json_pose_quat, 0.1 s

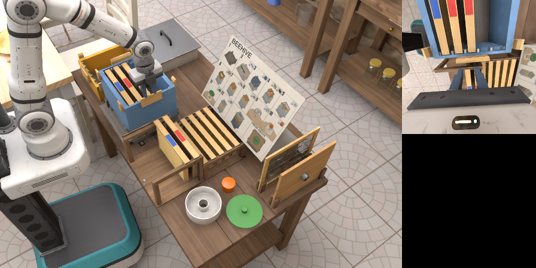R 457 2 286, 0 0 -100, 99 14 0, 28. Base. Camera 226 -966 1288, 25 56 -79, 91 -42 0
{"arm": {"position": [0.457, 0.002, 0.286], "rotation": [0.001, 0.654, 0.756, 0.002], "gripper": 0.028}, "base": [0.000, 0.000, 0.000]}

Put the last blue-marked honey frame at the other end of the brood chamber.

{"arm": {"position": [0.460, -0.048, 0.269], "rotation": [0.003, 0.654, 0.756, 0.000]}, "base": [0.000, 0.000, 0.001]}
